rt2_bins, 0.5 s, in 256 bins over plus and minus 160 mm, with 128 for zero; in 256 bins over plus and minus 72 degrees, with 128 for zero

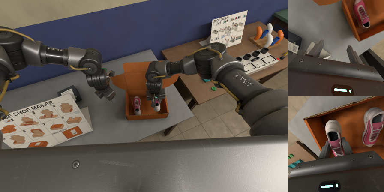R 476 -102 110, 0 -13 -99, -1 99 -13, 36. L 466 186 218, 11 4 -99, -68 -73 -10, 75. Base. Camera 116 -2 842, 48 -2 -87, -5 -100 0

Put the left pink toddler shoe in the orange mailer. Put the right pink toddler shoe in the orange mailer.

0 128 128 74 128 129 129 195 170 182 133 127 133 93 82 128 128 128
